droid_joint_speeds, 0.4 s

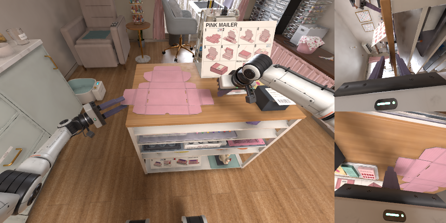R joints 62 47 -62 89 52 -71 38, 641 -293 751, 53 1 -85, -1 100 0, 0. L joints 37 23 -21 35 133 -66 -23, 656 198 702, 57 -82 0, 0 0 -100, 40. Torso joints 215. Base. Head -3 48. Camera 149 -4 1183, 67 -4 -74, -5 -100 0

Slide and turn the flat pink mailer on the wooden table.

[0.00, 0.00, 0.00, 0.00, 0.00, 0.00, 0.00, 1.00, 0.00, 0.01, -0.01, 0.00, 0.00, 0.00, 0.03, 1.00, 0.000, 0.000, 0.000, 0.000, 0.00, 0.00]
